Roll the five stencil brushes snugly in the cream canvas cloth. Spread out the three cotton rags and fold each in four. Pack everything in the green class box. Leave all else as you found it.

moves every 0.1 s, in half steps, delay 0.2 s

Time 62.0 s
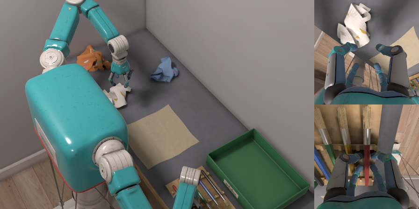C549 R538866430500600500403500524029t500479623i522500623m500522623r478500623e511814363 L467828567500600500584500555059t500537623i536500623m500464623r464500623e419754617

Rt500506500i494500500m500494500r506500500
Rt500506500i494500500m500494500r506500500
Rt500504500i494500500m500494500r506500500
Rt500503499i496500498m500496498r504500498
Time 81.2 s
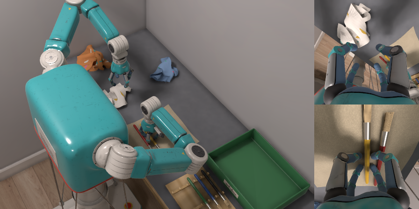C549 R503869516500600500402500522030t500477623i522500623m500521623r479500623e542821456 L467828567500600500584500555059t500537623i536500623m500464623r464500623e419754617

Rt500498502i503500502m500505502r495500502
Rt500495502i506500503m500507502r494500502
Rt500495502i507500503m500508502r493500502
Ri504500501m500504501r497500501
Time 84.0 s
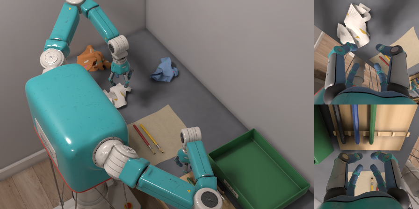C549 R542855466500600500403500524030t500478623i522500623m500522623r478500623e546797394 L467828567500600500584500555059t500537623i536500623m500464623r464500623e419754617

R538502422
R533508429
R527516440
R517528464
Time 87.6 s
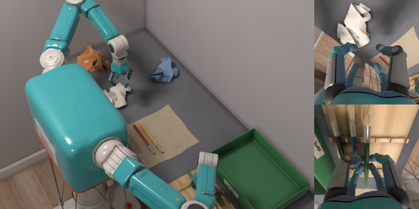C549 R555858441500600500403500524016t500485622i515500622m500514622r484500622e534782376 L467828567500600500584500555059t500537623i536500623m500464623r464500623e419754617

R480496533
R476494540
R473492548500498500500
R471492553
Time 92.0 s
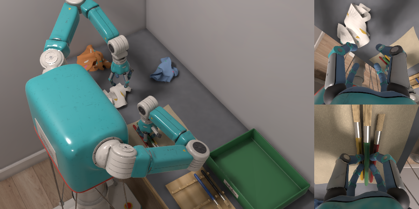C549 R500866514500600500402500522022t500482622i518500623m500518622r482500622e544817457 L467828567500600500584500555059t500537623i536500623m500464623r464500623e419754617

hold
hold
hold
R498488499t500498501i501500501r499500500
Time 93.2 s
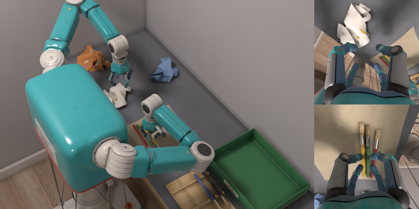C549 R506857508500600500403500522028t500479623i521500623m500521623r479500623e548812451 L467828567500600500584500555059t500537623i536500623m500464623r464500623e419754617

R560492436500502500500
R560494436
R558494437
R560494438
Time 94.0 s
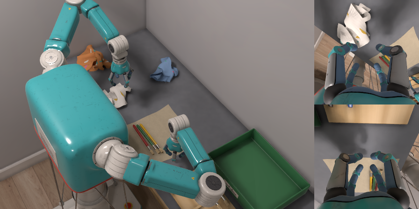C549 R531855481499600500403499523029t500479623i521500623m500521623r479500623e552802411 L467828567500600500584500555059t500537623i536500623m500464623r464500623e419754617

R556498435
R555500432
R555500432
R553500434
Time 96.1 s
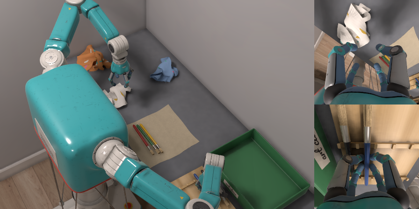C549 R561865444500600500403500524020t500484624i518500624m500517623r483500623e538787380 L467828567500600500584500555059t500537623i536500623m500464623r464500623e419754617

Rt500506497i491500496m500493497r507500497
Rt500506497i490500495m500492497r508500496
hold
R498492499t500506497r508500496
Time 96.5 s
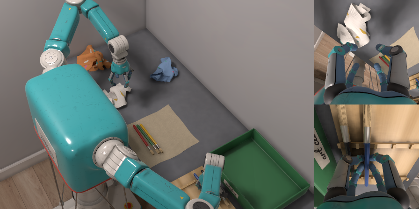C549 R562865444500600500403500524017t500485622i516500623m500516622r485500622e538787380 L467828567500600500584500555059t500537623i536500623m500464623r464500623e419754617

R496484501m500492496
R494478500
R494474498
R494474498
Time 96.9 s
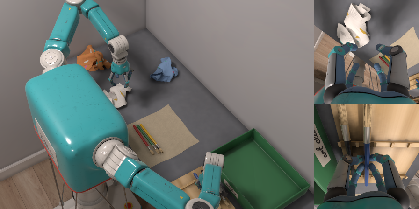C549 R561863444500600500403500524016t500485622i516500622m500515622r485500622e538787380 L467828567500600500584500555059t500537623i536500623m500464623r464500623e419754617

R492476499t500507497r509500496
R494484500i490500495m500492496
R498492499
hold
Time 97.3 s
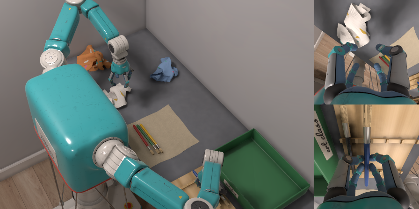C549 R560858444500600500403500524016t500486622i516500622m500515622r485500622e537784379 L467828567500600500584500555059t500537623i536500623m500464623r464500623e419754617

Rt500506497m500492497r508499497
hold
R495496502i491499496m500493497r507499497
R490496511i491499496r507499497
R485496520t500505497i492499496r507499497e511502512
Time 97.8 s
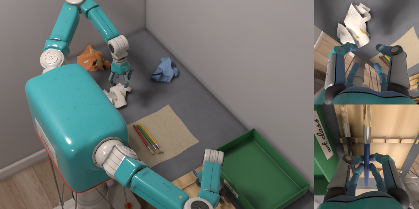C549 R560858444500600500403500524016t500486622i515500622m500516622r485500622e537783379 L467828567500600500584500555059t500537623i536500623m500464623r464500623e419754617

R480496527i492499496r506499497
R474494531i492499496m500494497r506499497
R468494538i491499496m500493497r507499497
R463492544t500507497i490499495m500491496r509499496
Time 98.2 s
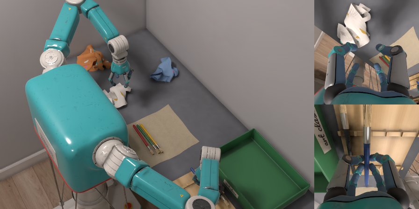C549 R557858448500600500403500524017t500485622i516500622m500516622r485500622e539784381 L467828567500600500584500555059t500537623i536500623m500464623r464500623e419754617

R460494550i489499495r510499496
R459494551i489499495m500490496r510499496
R459494551500498500500i489499495r509499496
R459494551
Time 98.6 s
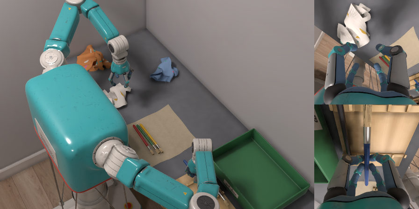C549 R550857458500600500403500524016t500486622i516500622m500515622r485500622e543789387 L467828567500600500584500555059t500537623i536500623m500464623r464500623e419754617

R457494551t500506497i490499495m500492496r508499496
R457494551i491499496m500493496r507499496
R455496550t500505498i492499497r507499497
R451496549i492499497m500493497r507499497
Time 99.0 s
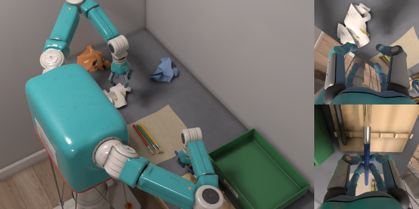C549 R541856469500600500403500523016t500485622i515500622m500515622r485500622e548796398 L467828567500600500584500555059t500537623i536500623m500464623r464500623e419754617

R450498546i491499496r507499497
R451498544
R451498544i492499496r507499497
R451498544i492499496m500494497r506499497
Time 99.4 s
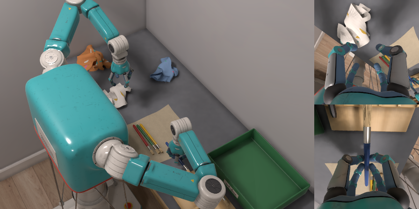C549 R531856480500600500403500523017t500485623i516500623m500516622r485500622e552802412 L467828567500600500584500555059t500537623i536500623m500464623r464500623e419754617

R451498544i493499496r506499497
R450498546t500505498i493499497r506499498
R450498546i493499497r506499498
R451498544i492499496r507499497
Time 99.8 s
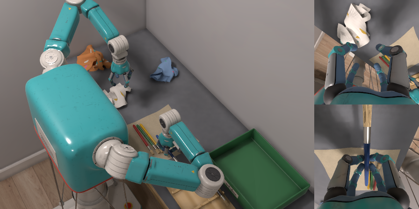C549 R519856492500600500403500523017t500485623i516500622m500516622r485500622e552809430 L467828567500600500584500555059t500537623i536500623m500464623r464500623e419754617

R451500544i492499497r507499497
R450498546i492499497r506499497
R449498544i493499497r506499497
R455504539501500503500t500504498i493499497m500495498r505499497e480506557
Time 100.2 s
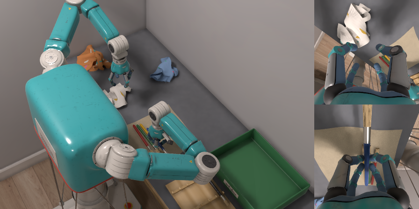C549 R510857501500600500403501523017t500485623i516500622m500516622r485500622e550812442 L467828567500600500584500555059t500537623i536500623m500464623r464500623e419754617

R463514534i493499497r505499498
R473522522i493499497r505499498
R483528511i493498497r505498498
R492528504t500505498i493498497r506498498
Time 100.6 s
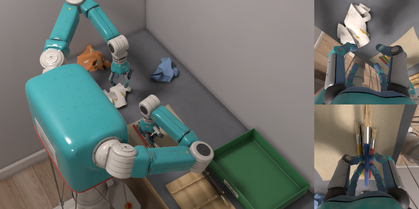C549 R501859510500600500403500523017t500485623i516500623m500516622r485500622e546814454 L467828567500600500584500555059t500537623i536500623m500464623r464500623e419754617

R496522501i493498497r506498498
R498512499i493498497r506498498
R498504499t500504498i493498497r505498497
Ri494498497m500496498r505498497
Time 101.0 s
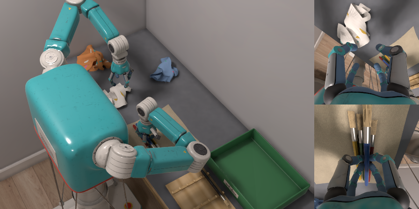C549 R499865511500600500403500523017t500485623i516500623m500516622r485500622e544817456 L467828567500600500584500555059t500537623i536500623m500464623r464500623e419754617

Rt500503498i494498497r504498497
Rt500504498i494498497r505498498
Rt500502499i497499499m500498499r502499499
Rt500500501i500500501m500500501r500500501
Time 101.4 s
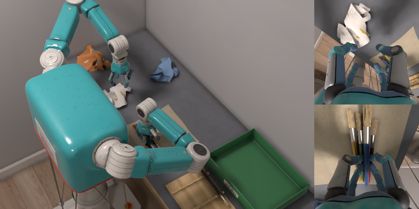C549 R499866511500600500403500523017t500485623i516500623m500516622r485500622e544818456 L467828567500600500584500555059t500537623i536500623m500464623r464500623e419754617

Rt500499500i501500500m500501500r499500500
Rt500497500i503500500m500503500r497500500
Rt500497499i503500499m500503499r497500499
Rt500497500m500503500r497500500
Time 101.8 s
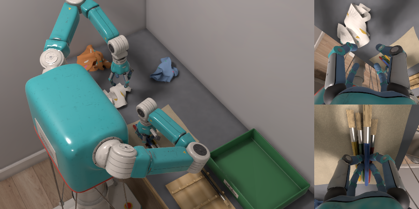C549 R499866511500600500403500523019t500484623i517500623m500517623r484500623e544818456 L467828567500600500584500555059t500537623i536500623m500464623r464500623e419754617

Rt500498500m500501500r499500500
Rt500498500i501500500r499500500
hold
hold
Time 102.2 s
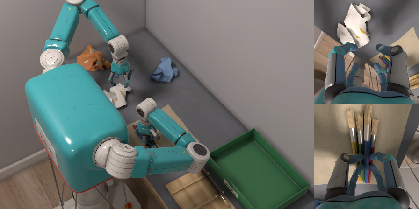C549 R499866511500600500403500523025t500481623i520500622m500520622r481500622e544818456 L467828567500600500584500555059t500537623i536500623m500464623r464500623e419754617

Rr499500501
Ri501500501m500501501
hold
hold
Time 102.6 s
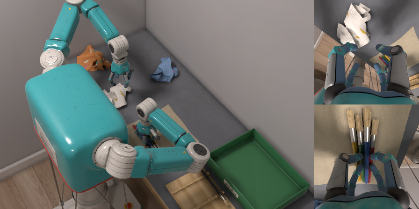C549 R499866511500600500403500523027t500480623i520500622m500520622r480500622e544818456 L467828567500600500584500555059t500537623i536500623m500464623r464500623e419754617

hold
hold
R500486500
R501474498i501500500
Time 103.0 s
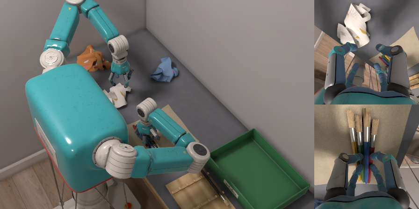C549 R499866511500600500403500523028t500479623i520500623m500521623r479500623e544818456 L467828567500600500584500555059t500537623i536500623m500464623r464500623e419754617

R504464495501500498500
R511458487
R531468473501502496500r499500500
R549482458502502494500
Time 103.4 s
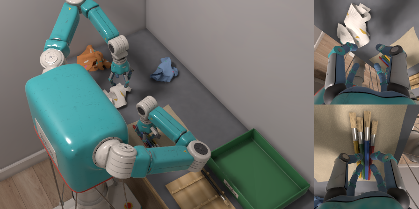C549 R499861511500600500403500523028t500479623i521500623m500521623r479500623e545815456 L467828567500600500584500555059t500537623i536500623m500464623r464500623e419754617

R560490449505500493500
R564492444505500491500
R566494443505500491500
R566494443505500491500
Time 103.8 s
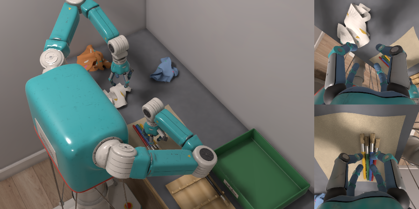C549 R509856503503600502403503524028t500479623i521500623m500521623r479500623e550811445 L467828567500600500584500555059t500537623i536500623m500464623r464500623e419754617

R566494444505500493500
R566492444505500493500
R566492443505500491500e495462403
R565494442505500491500e490458408
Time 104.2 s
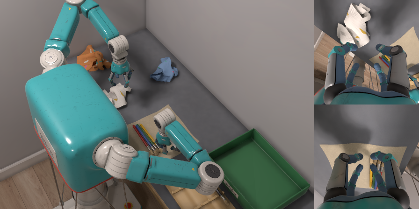C549 R523855491509599506403507524028t500479623i521500623m500521623r479500623e553806425 L467828567500600500584500555059t500537623i536500623m500464623r464500623e419754617

R564494444505500493500e483460409
R564496444504500495500e476460416
R565498440
R561500439501500498500
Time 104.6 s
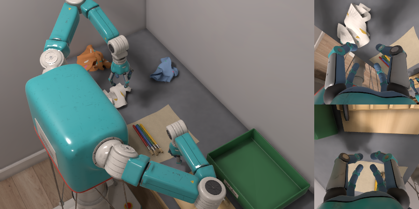C549 R538854478515598510404512524028t500479623i521500623m500521623r479500623e550798404 L467828567500600500584500555059t500537623i536500623m500464623r464500623e419754617

R561500439
R560502438
R560502436
R560502438
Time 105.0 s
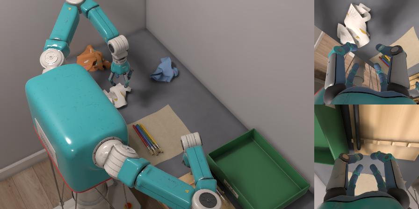C549 R551854465516598511404513524028t500479623i521500623m500521623r479500623e544789388 L467828567500600500584500555059t500537623i536500623m500464623r464500623e419754617

R555508445
R547518457
R532530475
R515538493
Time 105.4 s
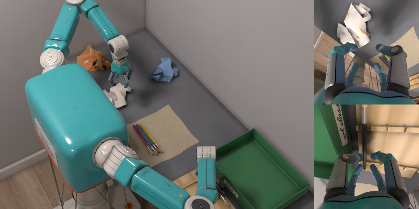C549 R565856450516598511404513524028t500479623i521500623m500521623r479500623e537782379 L467828567500600500584500555059t500537623i536500623m500464623r464500623e419754617

R506534502e508514507
R503522503e507508509
R501508503e503506503
hold
